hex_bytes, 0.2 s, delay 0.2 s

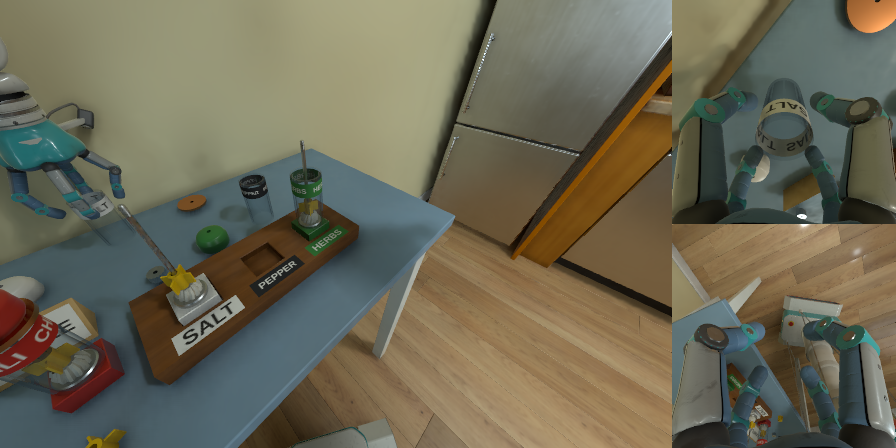R 355 6 222, 0 100 -1, -40 -1 -91, 49, tips 0 -31 123, 32 0 123, 0 31 123, -32 0 123. L -416 224 306, 0 100 -1, 73 0 69, 64, tips 0 39 123, 39 0 123, 0 -38 123, -39 0 123. Base. Head -13 42. Camera 1130, 0 67 74, 100 0 0

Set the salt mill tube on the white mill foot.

8008008008008008009AF800800800800800800800800800800800800800800800800800800B468007BA8017CB800801800835801835800801800800800800800
